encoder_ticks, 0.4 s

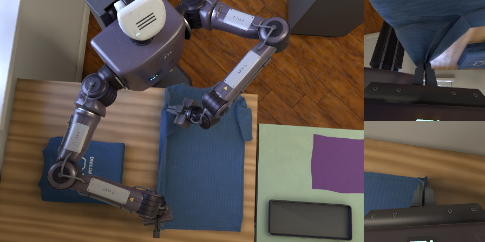R joints 101 63 -106 96 -71 -26 -28, 581 -415 889, 42 -33 -84, -54 -84 6, 3. L joints 111 21 -105 112 -44 53 45, 261 -68 979, -64 -31 -70, 42 -91 1, 3. Torso joints 650. Base. Camera 439 -178 2074, -10 10 -99, 67 75 1
3198,2762,837,3139,1237,1750,1729,3,3315,2286,853,3326,1550,2656,2561,3,650,0,0,2048

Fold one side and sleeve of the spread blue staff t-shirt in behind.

3201,2640,804,3043,1175,1773,1788,0,3362,2245,750,3265,1546,2713,2421,5,649,0,0,2048
